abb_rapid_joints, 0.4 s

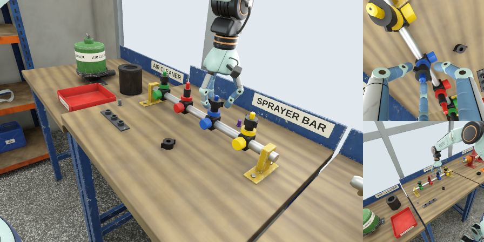R joints 1 36 75 0 61 -119, 582 -6 130, 0 0 -100, -48 88 0, 51, tips 0 -34 146, 29 17 146, -29 17 147. Torso joints 274. Base. Camera 94 -353 395, 62 60 -50, 73 -68 8
MoveAbsJ [0.7,35.9,74.8,0.3,61.4,-119.4], vmax, fine, tool0;
g_MoveTo 51.4;
Set_thumb [0.0,-33.9,146.3];
Set_index [28.6,16.6,146.4];
Set_middle [-29.4,17.3,146.5];
Set_torso [274.4];
Set_base [0.0,0.0,0.0];

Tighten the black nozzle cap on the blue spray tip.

MoveAbsJ [0.7,35.9,74.7,0.3,61.5,-132.9], vmax, fine, tool0;
g_MoveTo 51.3;
Set_thumb [0.0,-34.0,146.3];
Set_index [29.3,16.6,146.1];
Set_middle [-29.3,17.2,146.6];
Set_base [0.2,0.0,0.0];
